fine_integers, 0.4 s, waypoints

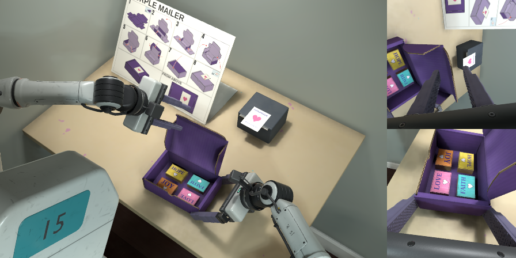R 493 -16 20, -4 71 -71, 100 5 0, 120. L 561 120 215, 62 -26 -74, 77 4 63, 46. Base. Camera -11 -340 1087, 50 37 -78, 58 -82 -1
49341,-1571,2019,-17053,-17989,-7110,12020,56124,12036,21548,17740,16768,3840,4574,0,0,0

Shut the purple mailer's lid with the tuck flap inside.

49373,-1616,2006,-17066,-17970,-7122,11545,60659,9206,24057,19014,19731,4393,4574,27,5,2
